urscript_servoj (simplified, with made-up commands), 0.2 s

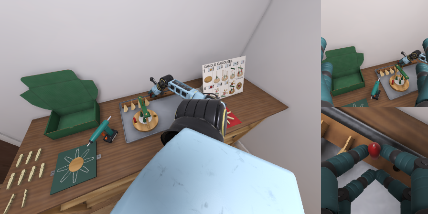R joints -23 51 28 88 -120 52 -100, 437 -603 79, 58 -11 -81, -19 -98 0, 10, tips 19 -13 131, 19 13 131, -19 7 130, -19 -5 131. L joints 72 43 2 124 -79 79 -72, 350 134 685, 47 -88 -7, -88 -47 -1, 112, tips 19 66 131, 19 -66 131, -19 -66 131, -19 66 131. Torso joints 758. Base. Head -63 49. Camera 89 -70 655, 30 -58 -76, -89 -46 0
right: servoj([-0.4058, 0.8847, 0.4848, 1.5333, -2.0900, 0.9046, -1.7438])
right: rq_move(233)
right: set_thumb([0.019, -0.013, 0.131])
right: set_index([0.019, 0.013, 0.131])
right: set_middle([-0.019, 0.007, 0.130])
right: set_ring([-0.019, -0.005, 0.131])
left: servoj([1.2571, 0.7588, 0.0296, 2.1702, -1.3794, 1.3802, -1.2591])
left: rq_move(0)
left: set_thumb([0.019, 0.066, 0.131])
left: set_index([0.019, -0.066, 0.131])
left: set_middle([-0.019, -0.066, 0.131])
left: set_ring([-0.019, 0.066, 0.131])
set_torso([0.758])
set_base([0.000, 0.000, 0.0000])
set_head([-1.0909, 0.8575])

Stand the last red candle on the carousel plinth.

right: servoj([-0.5744, 0.8476, 0.6764, 1.7504, -2.0300, 1.0208, -1.7874])
right: rq_move(255)
right: set_thumb([0.019, -0.009, 0.129])
right: set_index([0.019, 0.006, 0.128])
right: set_middle([-0.019, 0.001, 0.127])
right: set_ring([-0.019, 0.002, 0.128])
left: servoj([1.2586, 0.7592, 0.0296, 2.1698, -1.3788, 1.3809, -1.2585])
set_base([0.000, 0.000, 0.0002])
